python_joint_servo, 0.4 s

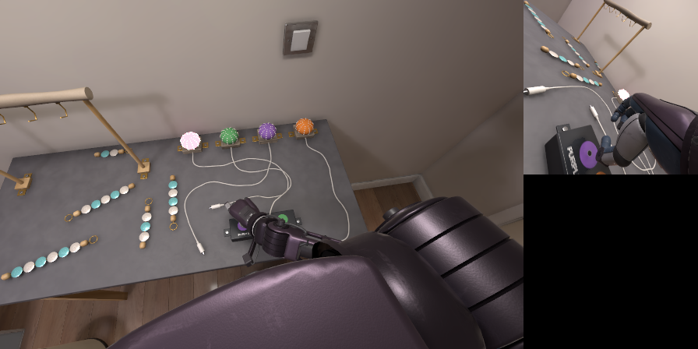R joints -12 29 -43 112 -27 -38 46, 343 -53 864, 30 7 -95, 88 35 31, 16, tips 14 20 90, 14 59 92, 5 37 63, -8 34 55, -18 33 50. Torso joints 829. Base. Head -24 62. Camera 109 -29 1532, 44 -19 -88, -40 -91 0
arm.servo_j([-0.211, 0.507, -0.745, 1.958, -0.463, -0.671, 0.803])
arm.gripper.move(0.016)
arm.move_thumb(0.014, 0.020, 0.090)
arm.move_index(0.014, 0.059, 0.092)
arm.move_middle(0.005, 0.037, 0.063)
arm.move_ring(-0.008, 0.034, 0.055)
arm.move_little(-0.018, 0.033, 0.050)
torso.move(0.829)
base.move(0.000, 0.000, 0.000)
head.move(-0.417, 1.075)

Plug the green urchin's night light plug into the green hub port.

arm.servo_j([-0.134, 0.420, -0.716, 1.900, -0.292, -0.755, 0.916])
arm.move_thumb(0.014, 0.019, 0.090)
arm.move_middle(0.004, 0.037, 0.063)
arm.move_little(-0.017, 0.033, 0.050)
